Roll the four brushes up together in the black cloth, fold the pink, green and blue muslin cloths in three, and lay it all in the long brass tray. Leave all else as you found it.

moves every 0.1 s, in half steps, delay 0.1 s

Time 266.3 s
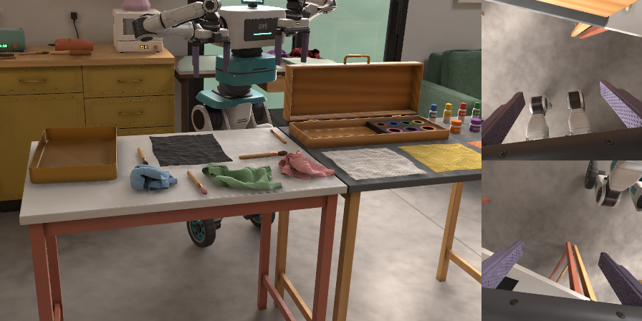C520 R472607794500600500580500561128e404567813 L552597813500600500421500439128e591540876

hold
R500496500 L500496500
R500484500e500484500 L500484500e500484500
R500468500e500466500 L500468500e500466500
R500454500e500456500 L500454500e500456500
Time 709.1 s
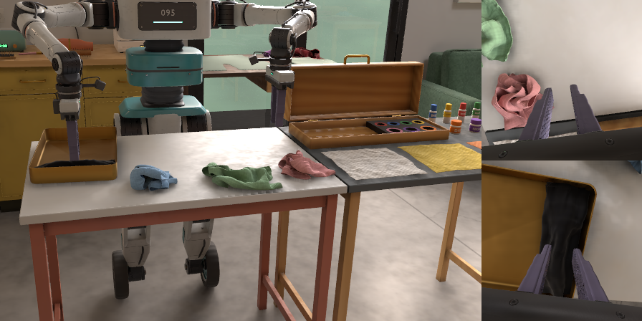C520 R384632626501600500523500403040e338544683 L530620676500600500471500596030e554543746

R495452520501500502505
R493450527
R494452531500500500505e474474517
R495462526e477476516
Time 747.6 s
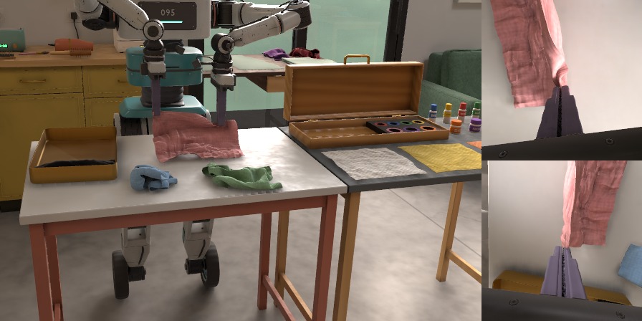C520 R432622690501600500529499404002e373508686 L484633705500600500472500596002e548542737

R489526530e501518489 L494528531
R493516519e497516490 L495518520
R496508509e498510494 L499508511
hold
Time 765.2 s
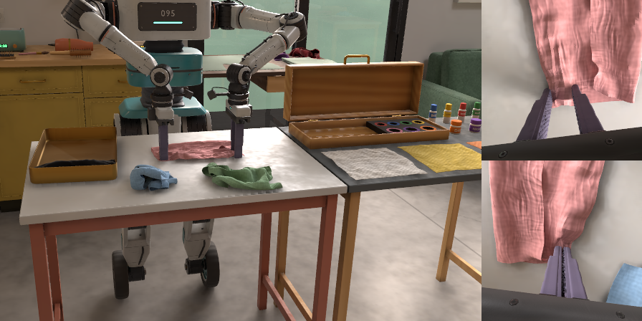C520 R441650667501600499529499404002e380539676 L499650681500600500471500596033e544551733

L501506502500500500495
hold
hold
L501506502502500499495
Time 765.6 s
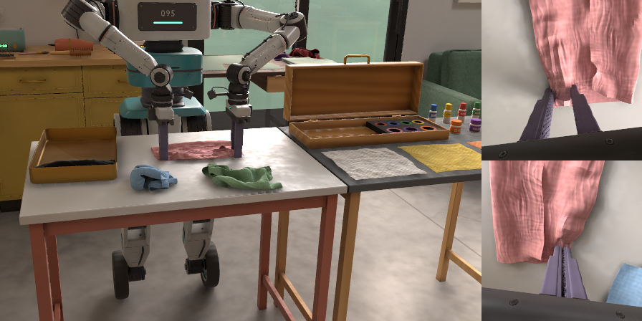C520 R441650667501600499529499404002e380539676 L499650681500600500471500596028e545551733

hold
L501506504500500500500
L501506504500500500495
hold
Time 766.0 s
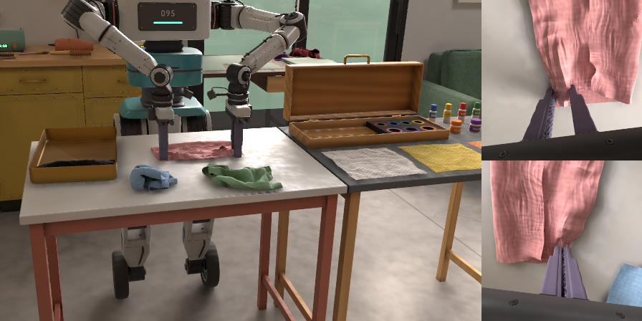C520 R441650667501600499529499404002e380539676 L499650682500600500471500596019e545551733

L501506502500500500495
hold
hold
L501506504502500499496
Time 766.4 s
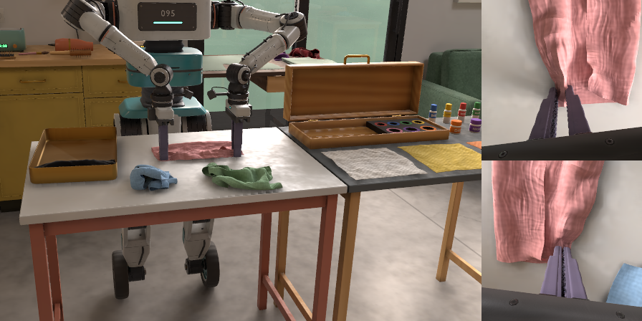C520 R441650667501600499529499404002e380539676 L499650682500600500471500596014e545551733

hold
L501508502500500500497
hold
L501506504
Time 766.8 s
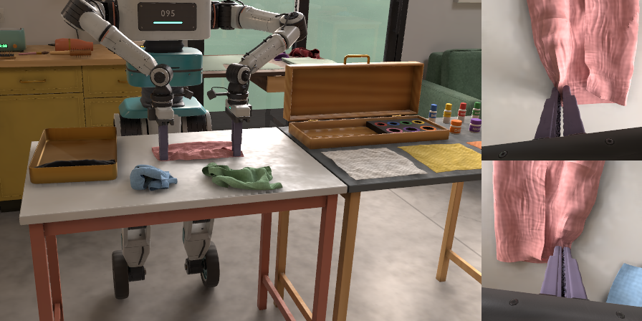C520 R441650667501600499529499404002e380539676 L499650682500600500471500596005e545551733

L501506504502500499495
hold
hold
hold
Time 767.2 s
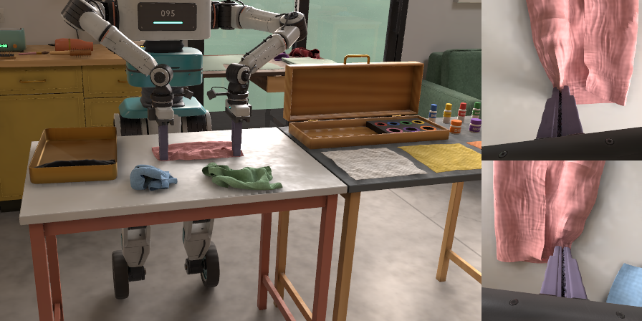C520 R441650667501600499529499404002e380539676 L499650682500600500471500596003e545551733

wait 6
R497496503491500498500e494492500 L499498504491500498500
R495486505482500496500e481488499 L500488506482500494500
R498480507480500493500e475492498 L498480507478500494500
R498482507480500493500e479494499 L498480509478500494500
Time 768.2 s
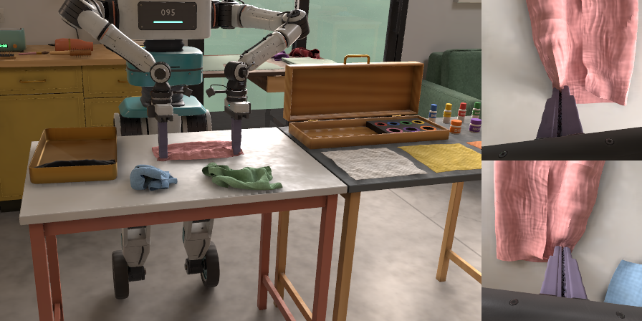C520 R441647668503599489529488405002e376538676 L499647683504599489472512595003e547548736

R496484507478500494500e488490501 L496482509480498493500
R497486511478500494500 L497482511480500495500
R495486514480500495500 L496484516480500495500
R496488516482500494500 L496486516480500493500
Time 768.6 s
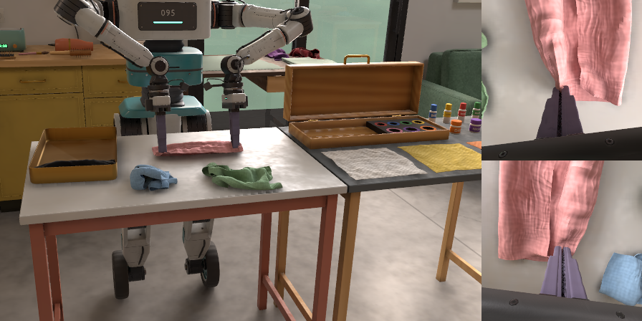C520 R440644671508596473528472408002e375535676 L498643686508596473472528592003e551547740

R496492516480500495500 L494490516481500493500
R494496516480500493500 L494496518481500493500
R494500516480500493500 L497500519480500493500
R495502514480502495500 L494502518480500495500
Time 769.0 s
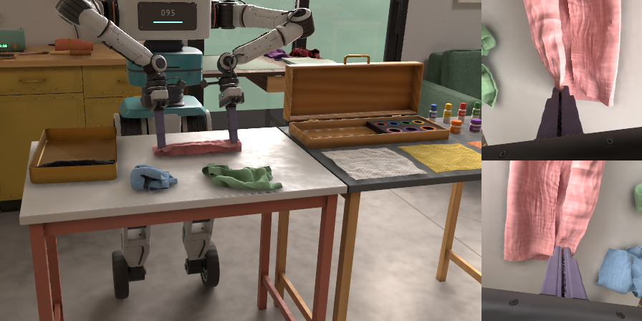C520 R439643674513590458527456414002e377536676 L497642690513590459474543586003e552550742

R496504516480502495500 L494504518480500495500
R494504516480500495500 L494504518480500493500
R494506516480500493500 L493506519480500493500
R496506516480500493500 L494508518480500493500
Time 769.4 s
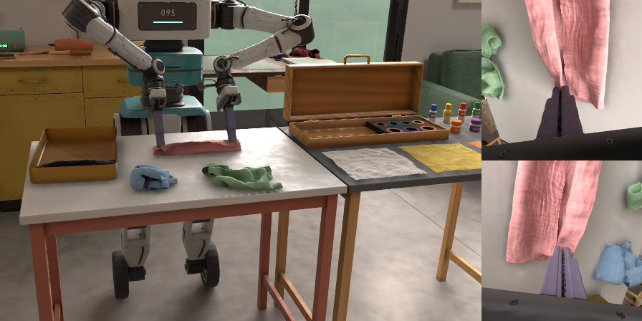C520 R438643678517582445524442422002e382542676 L495643694517582446476557579003e552557743

R494508516482500494500 L494508518480500493500
R494508516482500496500 L494510518482500494500
R495510514482500496500e537534509 L495510514482500494500e494548508
R496508509484500496500 L496508509482500494500e495548512
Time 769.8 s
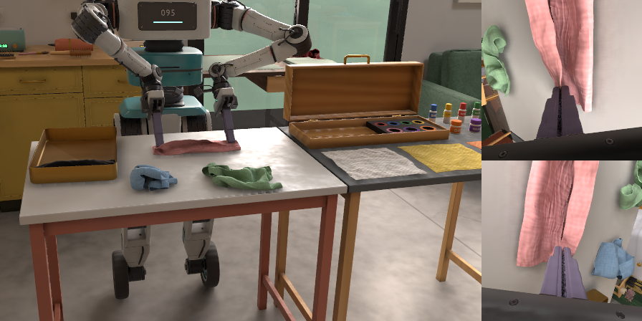C520 R437645681520573434521431431002e389550677 L494645698520573435479568570003e550566743

R499504504491500496500 L498506507489500497500e498528507
L499502502
hold
hold
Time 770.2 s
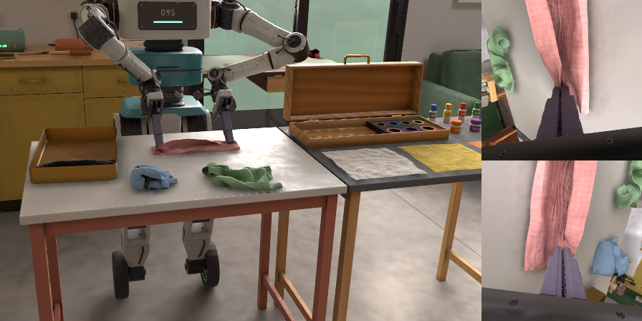C520 R437646682521569431520428434002e391553677 L494646699521569431480572566003e549570744

R500498500502500501516 L501498498504500501516
R499496498507500502500 L501496498507500502500
hold
R500500500504500501500 L500500500502500501500
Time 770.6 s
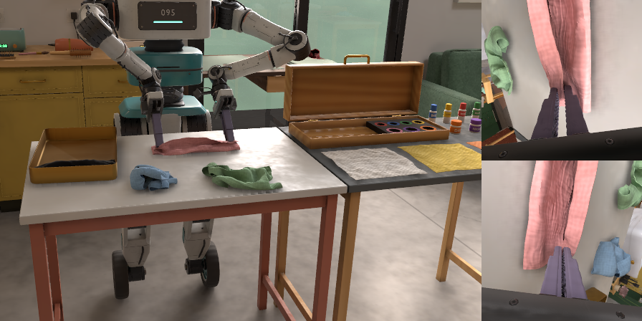C520 R437645681520572433521430432010e389551677 L494645698520572433479570569019e550568744

R499502504511500503500 L499500502511500503500
R498500507518500506500 L498500507520500505500
R497500511522500506500 L495502514522500506500
R496502516522500506500 L494502518523500508500
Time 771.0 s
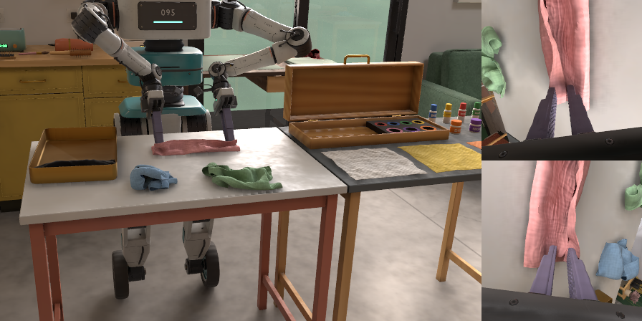C520 R436645683517581444523442422018e385547676 L493646701517581444477558578019e551564744

R494502518522500506500 L494502518523500508500
R493502520525500508497 L494502518524500506497
R494502518527500509500 L494504518527500507500
R496504516527500509500 L494504518527500509500
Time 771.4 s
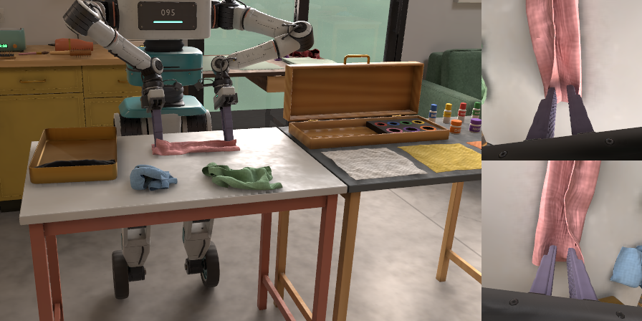C520 R435646687512591461527459413018e380542675 L492646705512591461474541587016e553559745

R496504518527500509496e484476500 L496504518527500509500
R494504518529500509500e484478500 L496506518529500509500e500474494
R494504518529500509500e484482500 L494504518529500509500
R494504516529500509500 L494502518529500509500
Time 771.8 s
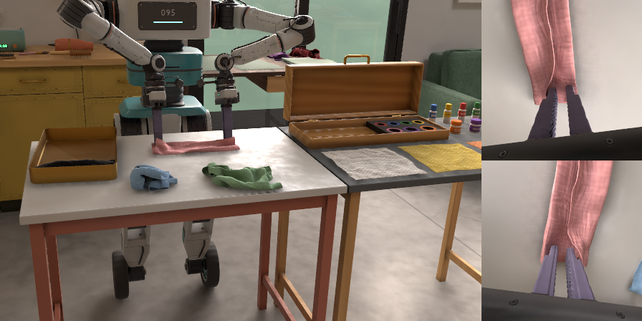C520 R434647691506598479528478407014e376537676 L491647708506598479472522593016e553554745

R494500516524500506500 L494500518525500508500
R494494518520500505500 L494496518520500505500
R494492516516500506500 L494492516518500506500
R497488511516500506500 L497488511516500506500
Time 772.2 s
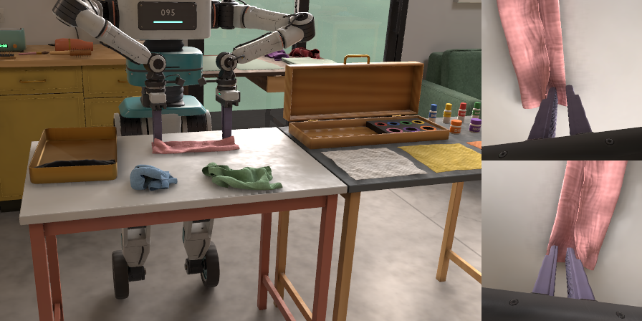C520 R432646695501600497529497404014e373536676 L490646712501600497471503596016e553552744

R500484506 L500482506509500504500
R501478502 L499478502
R498472501 L500472500
R499464496 L501466496
